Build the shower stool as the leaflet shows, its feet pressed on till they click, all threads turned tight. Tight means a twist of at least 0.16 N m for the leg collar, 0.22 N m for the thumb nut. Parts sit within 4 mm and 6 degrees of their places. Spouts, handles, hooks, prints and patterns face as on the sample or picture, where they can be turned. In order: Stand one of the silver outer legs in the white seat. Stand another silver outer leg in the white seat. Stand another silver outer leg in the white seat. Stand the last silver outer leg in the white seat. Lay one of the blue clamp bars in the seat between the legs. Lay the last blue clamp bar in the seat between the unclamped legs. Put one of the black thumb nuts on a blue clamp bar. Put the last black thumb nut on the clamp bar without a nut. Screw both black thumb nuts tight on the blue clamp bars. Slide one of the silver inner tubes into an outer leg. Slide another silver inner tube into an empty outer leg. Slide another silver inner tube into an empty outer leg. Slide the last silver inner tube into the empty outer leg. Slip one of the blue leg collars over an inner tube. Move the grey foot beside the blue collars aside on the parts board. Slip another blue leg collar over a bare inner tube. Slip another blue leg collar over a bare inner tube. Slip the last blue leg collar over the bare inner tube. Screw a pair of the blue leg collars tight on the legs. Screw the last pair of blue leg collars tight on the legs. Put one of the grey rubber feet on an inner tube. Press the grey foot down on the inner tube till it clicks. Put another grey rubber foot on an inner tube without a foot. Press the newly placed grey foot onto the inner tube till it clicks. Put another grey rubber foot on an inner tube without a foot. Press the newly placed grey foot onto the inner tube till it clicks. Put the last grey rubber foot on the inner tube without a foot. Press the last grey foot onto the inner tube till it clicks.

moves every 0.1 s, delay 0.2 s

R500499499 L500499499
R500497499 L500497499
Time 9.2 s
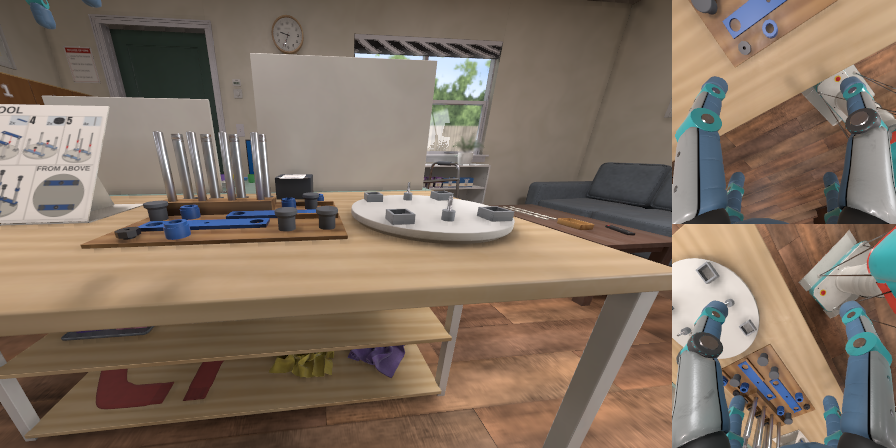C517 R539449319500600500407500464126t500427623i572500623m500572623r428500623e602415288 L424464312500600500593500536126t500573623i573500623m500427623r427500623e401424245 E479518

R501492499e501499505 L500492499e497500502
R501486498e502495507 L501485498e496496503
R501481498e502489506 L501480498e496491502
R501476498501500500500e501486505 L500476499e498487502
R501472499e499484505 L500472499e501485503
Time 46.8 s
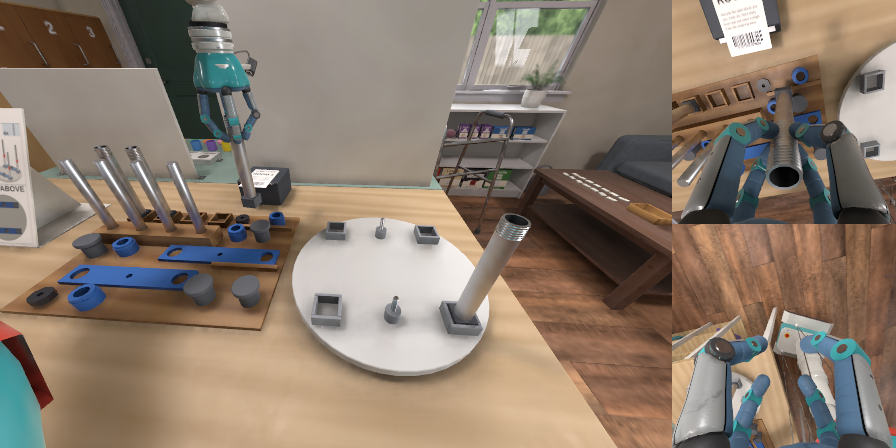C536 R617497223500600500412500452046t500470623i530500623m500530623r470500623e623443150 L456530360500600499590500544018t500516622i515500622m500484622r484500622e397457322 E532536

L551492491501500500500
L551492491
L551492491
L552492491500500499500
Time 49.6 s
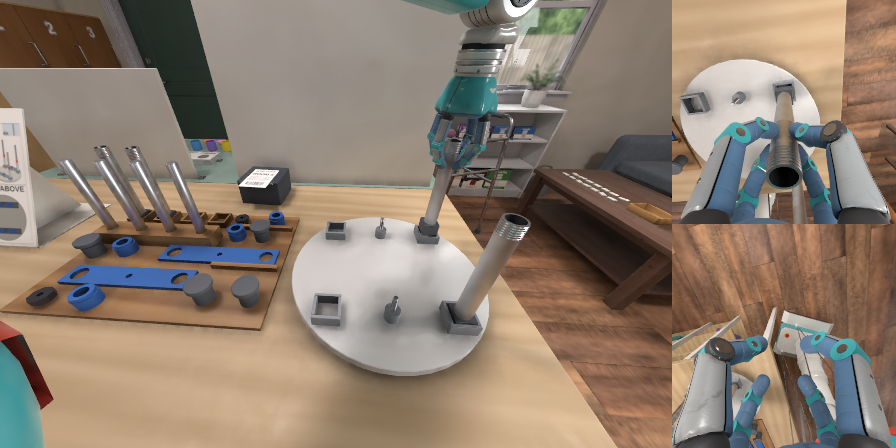C536 R617497223500600500412500452046t500470623i530500623m500530623r470500623e623443150 L551537347500600499584501554018t500516622i515500622m500484622r484500622e485473319 E532536

Li469499478r531499478
Li469499478r531499478
L500500500500499500500i469499478r531499478
L501502500i469498478r531498478
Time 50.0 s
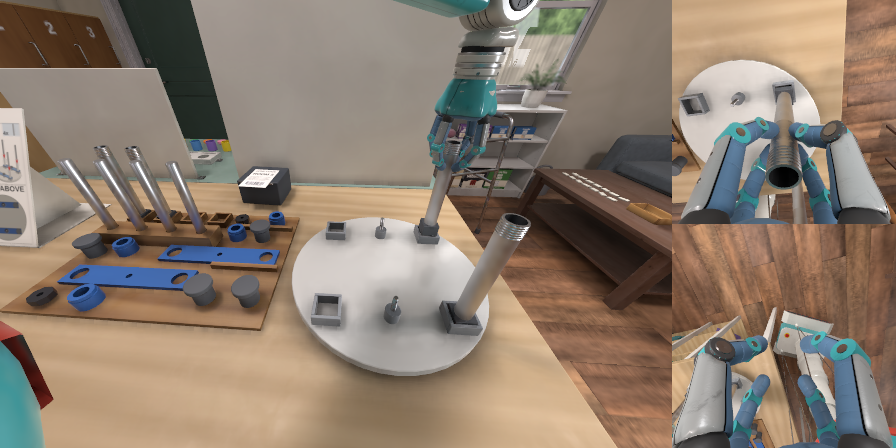C536 R617497223500600500412500452046t500470623i530500623m500530623r470500623e623443150 L551537347500600500584500554018t500516622i516500622m500484622r484500622e485473319 E532536

L501504499i469498478r531498478
L500504499i469498478r531498478
L499504499i469498478r531498478
L499504500i469498478r531498478
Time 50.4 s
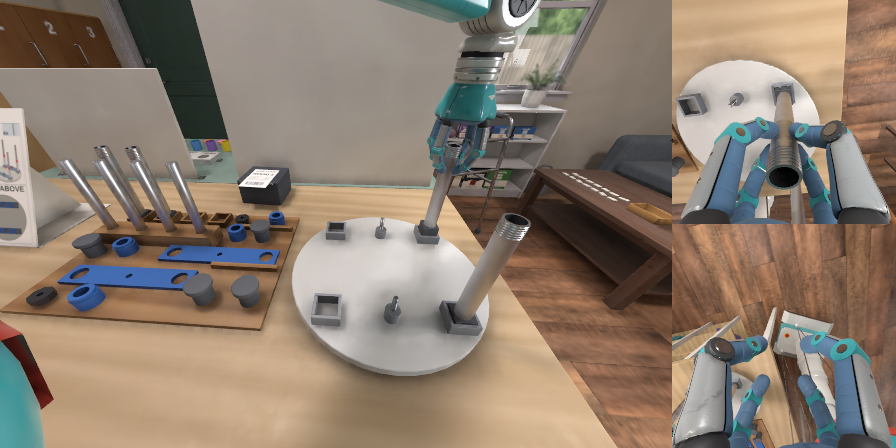C536 R617497223500600500412500452046t500470623i530500623m500530623r470500623e623443150 L552539347500600500584500554018t500516622i516500622m500484622r484500622e486474318 E532536

L499504499i469498478r531498478
L499503499i469498478r531498478
L499503499i469498478r531498478
L500504500i469498478r531498478
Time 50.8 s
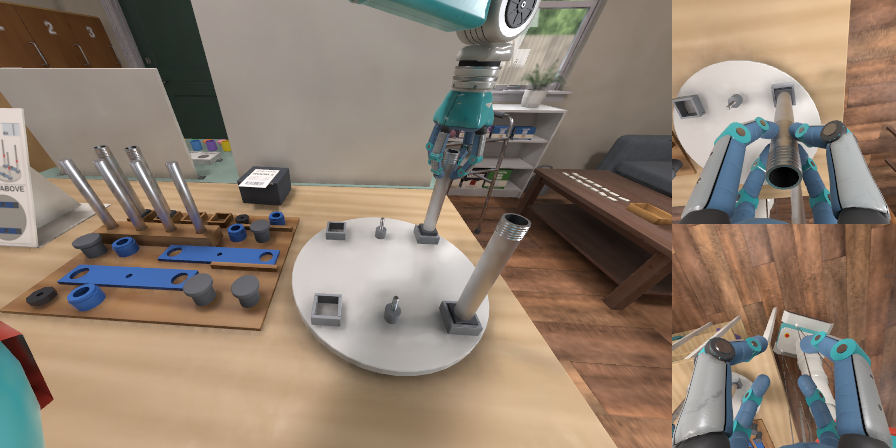C536 R617497223500600500412500452046t500470623i530500623m500530623r470500623e623443150 L552541347500600500584500554018t500516622i516500622m500484622r484500622e486475318 E532536

L500504500i469498478r531498478
L500503499i469498478r531498478
L500499500i469498478r531498478
L500498499i469498478r531498478
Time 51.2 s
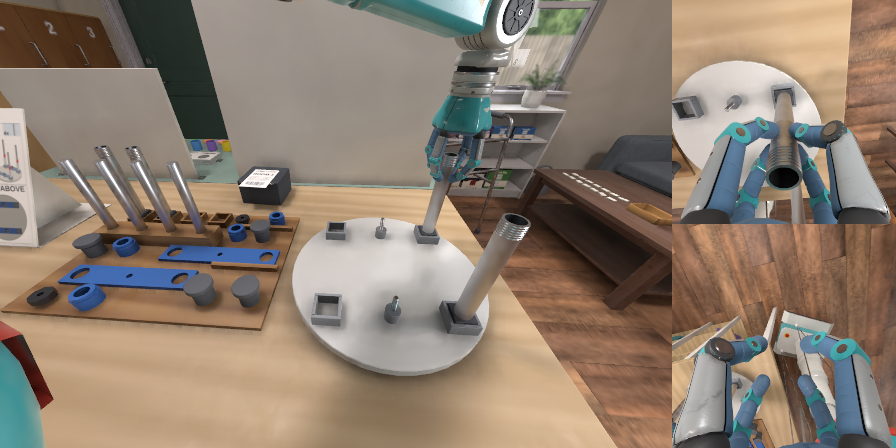C536 R617497223500600500412500452046t500470623i530500623m500530623r470500623e623443151 L552543347500600500584500554018t500515622i516500622m500484622r484500622e487476318 E532536

L500499499i469498478r531498478
Li469498478r531498478
Li469498478r531498478
Li469498478r531498478
Lt500482489i473498482m500527482r528498482
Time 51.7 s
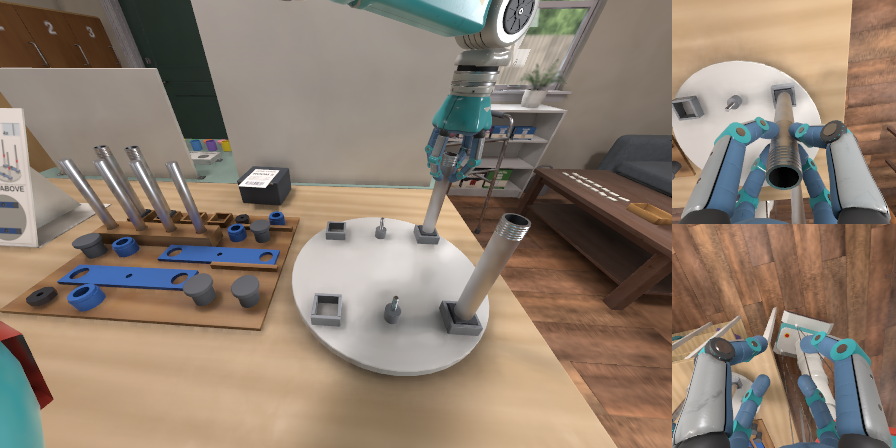C536 R617497223500600500412500452046t500470623i530500623m500530623r470500623e623443150 L552543347500600500584500554018t500515622i516500622m500484622r484500622e487476318 E532536

Lt500492496i487499494m500513494r513499494
L499499499500501500500t500501500i501500500m500499500r499500500
L499499499500502500500t500502500i502500500m500498500r498500500
L500499499500502500500t500503500i502500500m500497500r497500500
L500491500500500500500t500503500i503500500m500497500r497500500
L500480500500498500500t500511500i512500500m500489500r489500500
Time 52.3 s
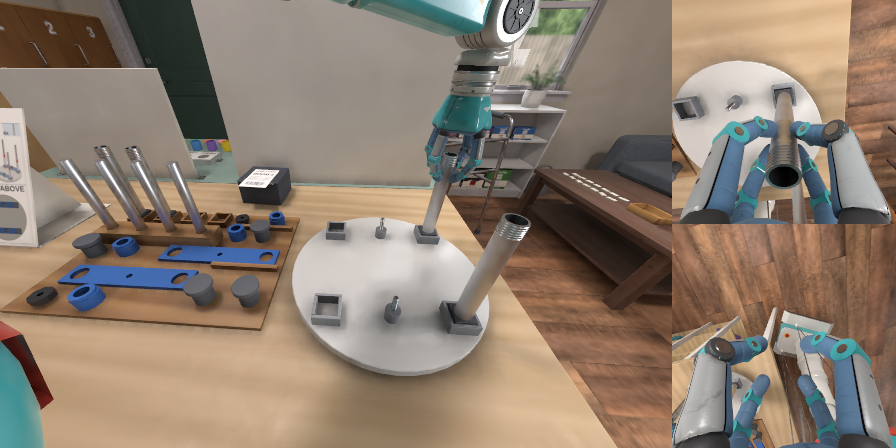C536 R617497223500600500412500452046t500470623i530500623m500530623r470500623e623443150 L552542347500600500585500553022t500518622i518500623m500482623r482500623e487476318 E532536

L497466500t500509501i511500500
L493457500500499500500
L477466503500499499500t500503500
L458485506500499499500t500502500
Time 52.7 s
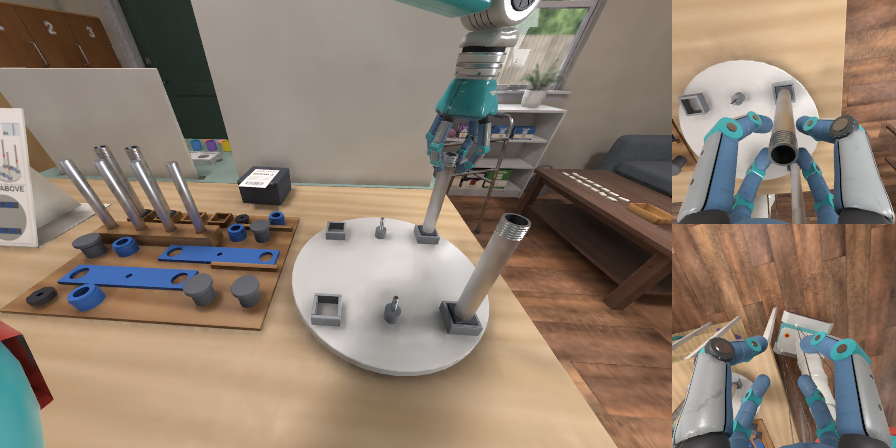C536 R617497223500600500412500452046t500470623i530500623m500530623r470500623e623443150 L551533347500600500584501554041t500527623i527500623m500473623r473500623e484469321 E532536

L445497508500498500500
L444499508
L445499507500499500500
L445499506500499500500
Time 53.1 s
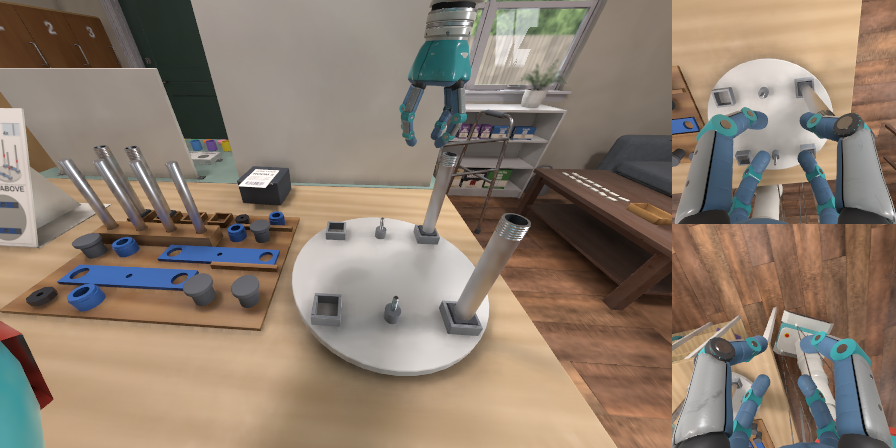C536 R617497223500600500412500452046t500470623i530500623m500530623r470500623e623443150 L533527350500600500583500556046t500530623i530500623m500471623r471500623e460464332 E532536

L444500507500498501500
L445500507
L445500507500499500500
L446499507500499500500
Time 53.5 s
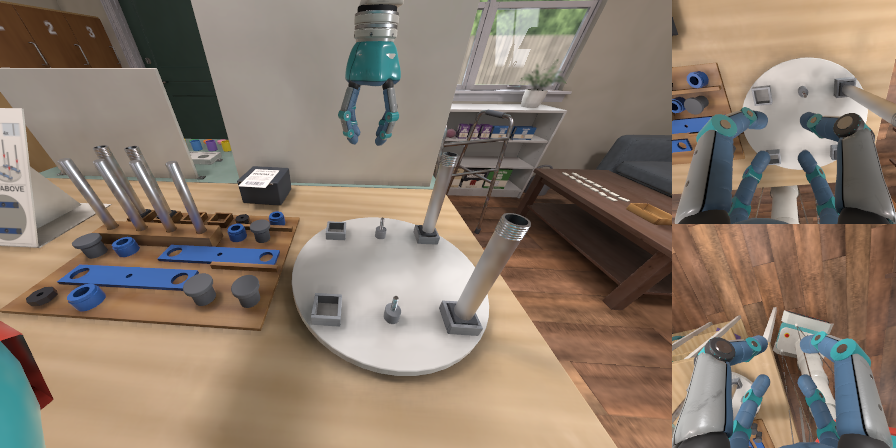C536 R617497223500600500412500452046t500470623i530500623m500530623r470500623e623443150 L512527353500600500582500558046t500530623i530500623m500471623r471500623e443463335 E532536

L445499507500498500500
L445499507
L445499507500499501500
L445500507500498501500
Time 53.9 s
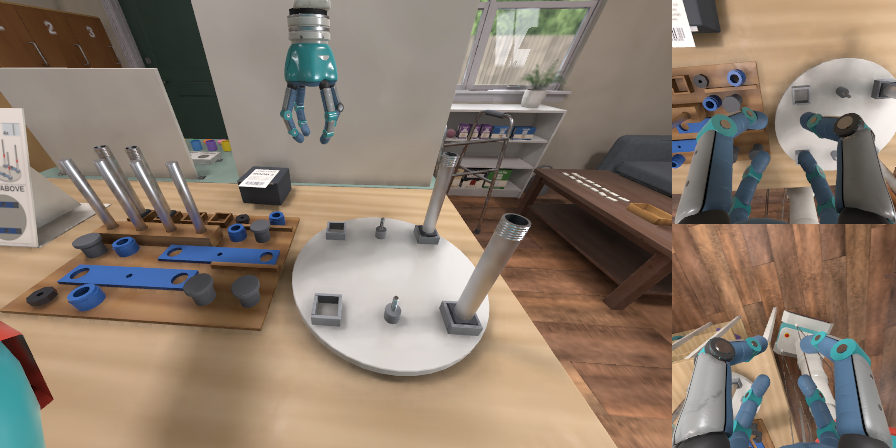C536 R617497223500600500412500452046t500470623i530500623m500530623r470500623e623443150 L489528356500600500580500559046t500530623i530500623m500470623r471500623e421461332 E532536

L445499508
L445499508500499500500e464491480
L445499507500499500500e468489479
L445500507500498500500
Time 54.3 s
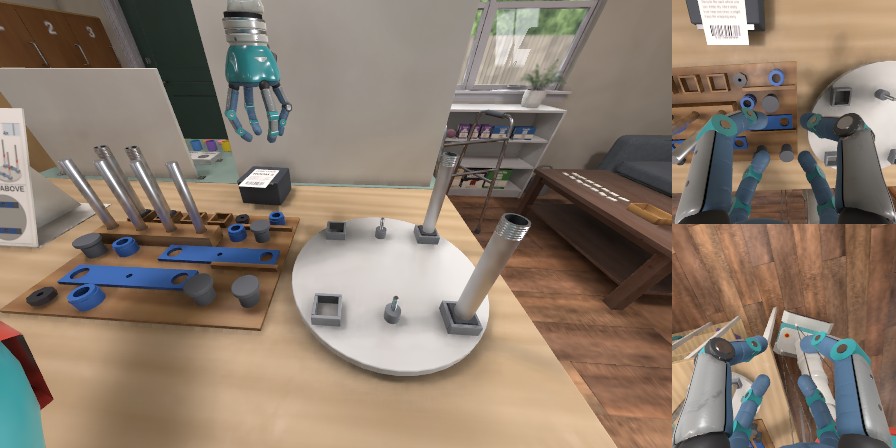C536 R617497223500600500412500452046t500470623i530500623m500530623r470500623e623443150 L465528359500600500579500561046t500530623i530500623m500470623r471500623e402458325 E532536

L444500506
L444500507500499501500
L445499507500498501500
L446499507
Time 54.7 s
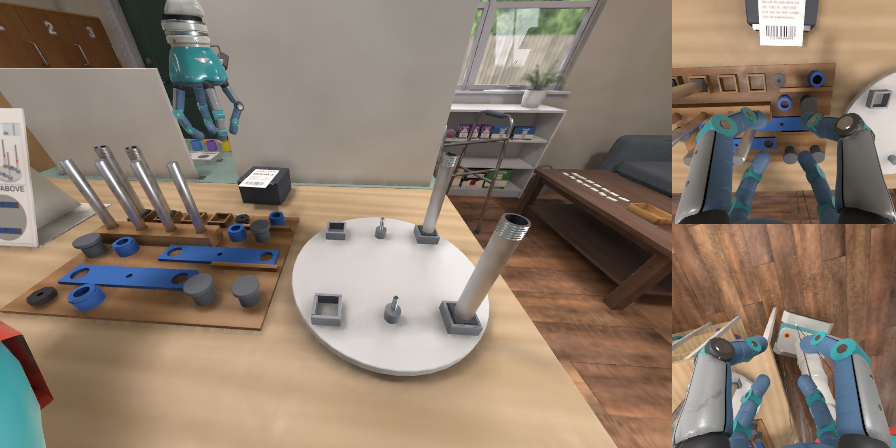C536 R617497223500600500412500452046t500470623i530500623m500530623r470500623e623443150 L438528362500600500578500563046t500530623i530500623m500470623r471500623e386453313 E532536

L445500507499499500500
L445500507499499500500
L447500507500498500500
L451499506
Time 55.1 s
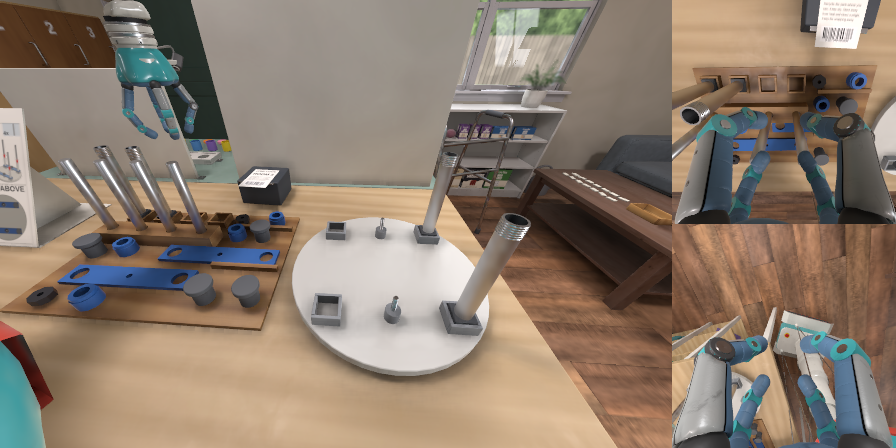C536 R617497223500600500412500452046t500470623i530500623m500530623r470500623e623443151 L418529365500600500576500565046t500530623i530500623m500470623r471500623e381452307 E532536

L461499505500499500500
L471499504
L484500502
L494499500
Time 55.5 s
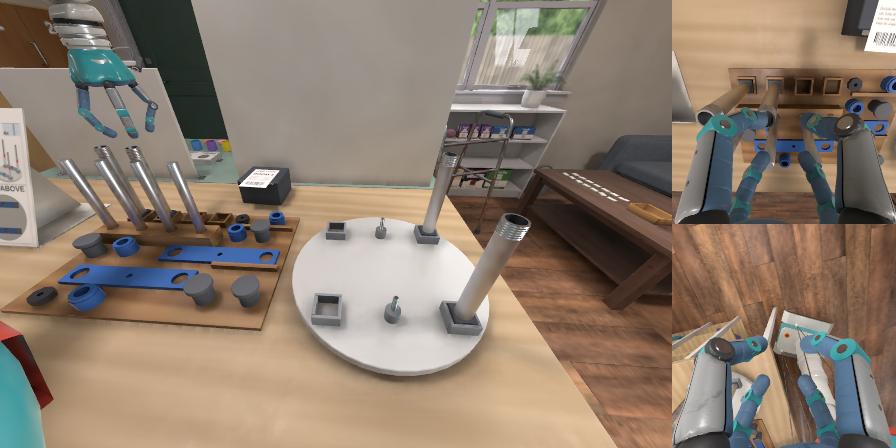C536 R617497223500600500412500452046t500470623i530500623m500530623r470500623e623443151 L395529368500600500575500566046t500530623i530500623m500470623r471500623e377450302 E532536

hold
hold
L501506500
L501514501
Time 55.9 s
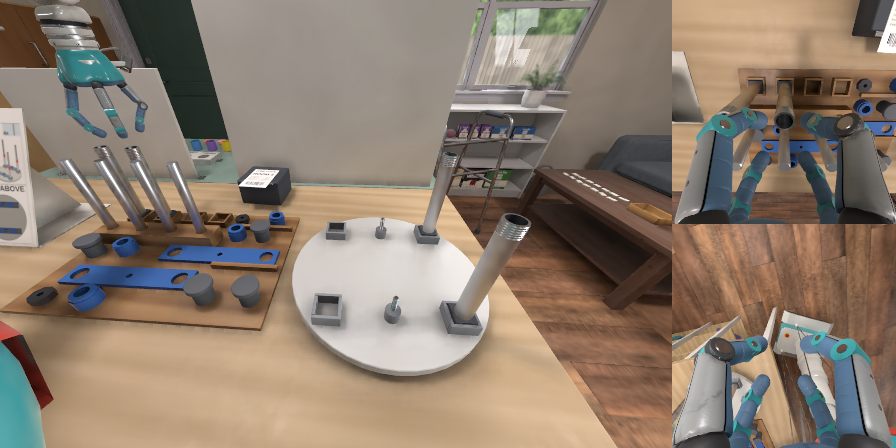C536 R617497223500600500412500452046t500470623i530500623m500530623r470500623e623443150 L393529368500600500575500566046t500530623i530500623m500470623r471500623e377450302 E532536

L500521501
L500524501
L500524501
L500522500
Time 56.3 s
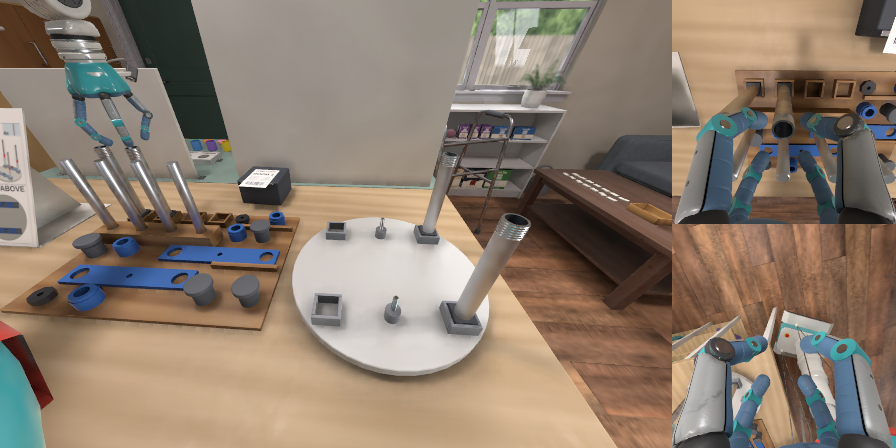C536 R617497223500600500412500452046t500470623i530500623m500530623r470500623e623443150 L393534369500600500575500566046t500530623i530500623m500470623r471500623e378452304 E532536

L500519499
L500515499
L500507500
hold
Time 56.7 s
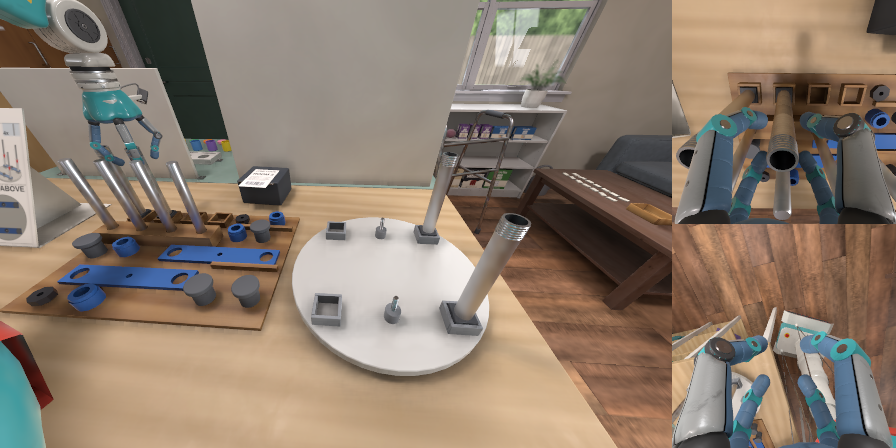C536 R617497223500600500412500452046t500470623i530500623m500530623r470500623e623443150 L393544369500600500575500566046t500530623i530500623m500470623r471500623e379456307 E532536

L500499500
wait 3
Lt500496500i496500500m500504500r504500500
hold
Lt500496500i496500500
Lt500496500i496500500m500504500r504500500
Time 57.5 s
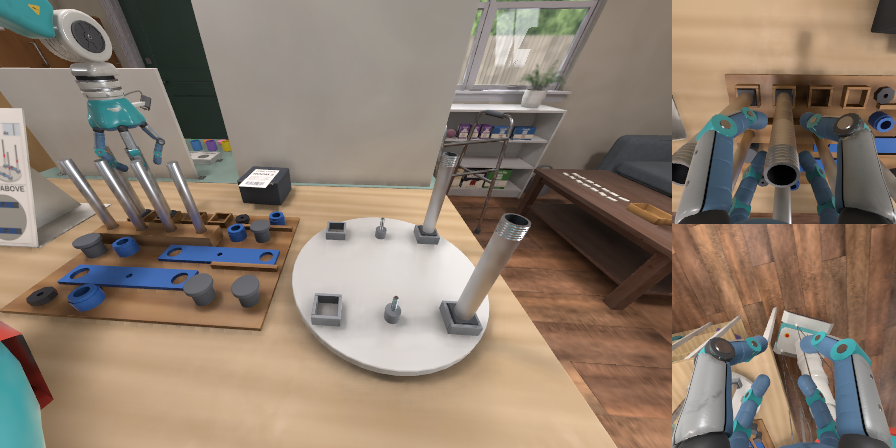C536 R617497223500600500412500452046t500470623i530500623m500530623r470500623e623443150 L393547369500600500575500566044t500529623i529500623m500471623r471500623e380457307 E532536

Lt500496500i496500500m500504500r504500500
Lt500496500i496500500r504500500
Lt500496500i496500500m500504500r504500500
Lt500496500i496500500m500504500r504500500
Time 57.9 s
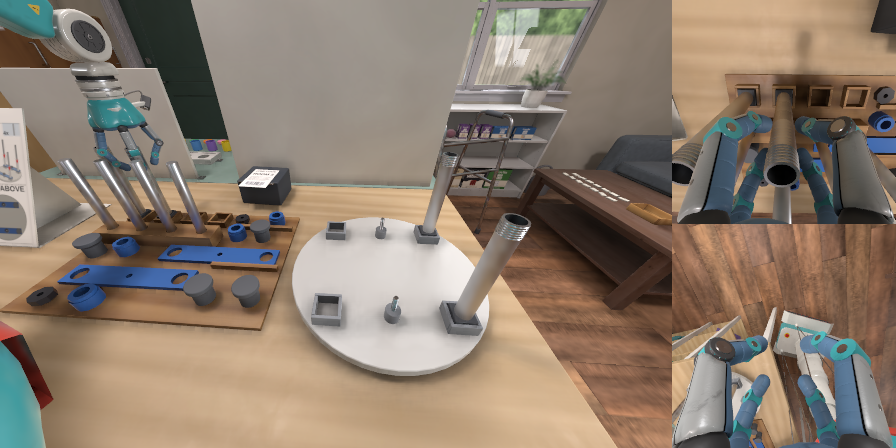C536 R617497223500600500412500452046t500470623i530500623m500530623r470500623e623443150 L393547369500600500575500566031t500522623i523500623m500477623r477500623e380457307 E532536

Lt500496500i496500500m500504500r504500500
Lt500496500i495500500m500504500r504500500
Lt500496500i495500500m500504500r504500500
Lt500496500i495500500m500504500r504500500
Lt500500499i499500500m500501500r501500500
Lt500491496i486500493m500513494r513500494
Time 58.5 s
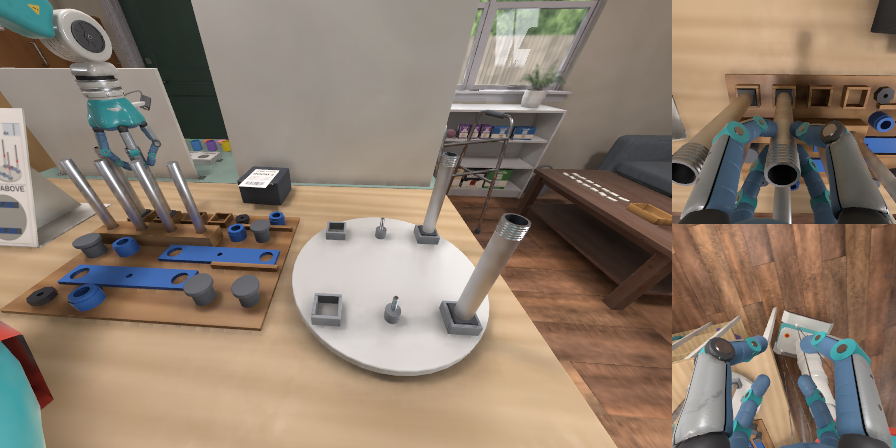C536 R617497223500600500412500452046t500470623i530500623m500530623r470500623e623443151 L393547369500600500575500566021t500516623i518500624m500481624r482500623e380457307 E532536

Lt500483489i474500483m500526484r525500484
Lt500477485i467500475m500533476r532500476
L500493499i468500476r531500477
L500484499t500481489i472500481m500528481r527500482
L504475499500501500500t500485492i477500487m500523487r522500487
L511470498500503500500
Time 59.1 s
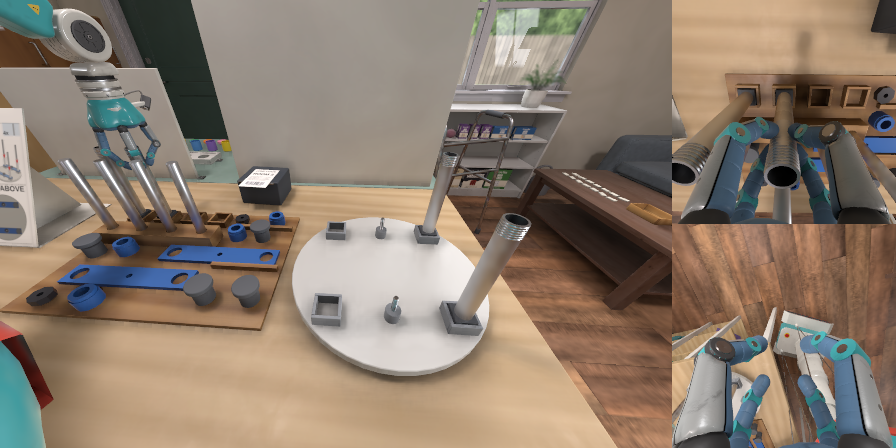C536 R617497223500600500412500452046t500470623i530500623m500530623r470500623e623443150 L393546369500600500575500566018t500515622i516500622m500483622r484500622e380457307 E532536

L524473496500508500500t500483490i474500484m500526484r525500485
L538483495500514500500t500480488i471500480m500528481r527500481
L546492494500518500500t500478486i469500477m500531478r530500478
L548495492500519500500e509499510
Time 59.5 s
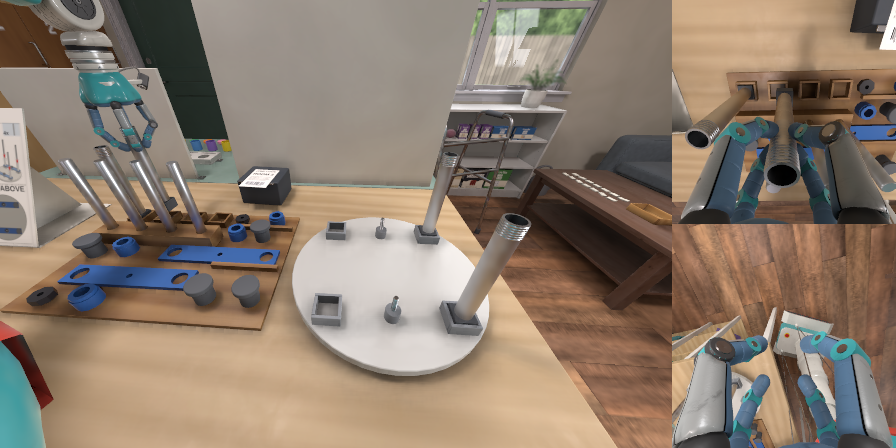C536 R617497223500600500412500452046t500470623i530500623m500530623r470500623e623443151 L398535368500600500579500562018t500515622i516500623m500483622r484500622e379453305 E532536

L547495489500518500500t500479486
L547494487500518500500
L545494484500519500500
L544494483500519500500
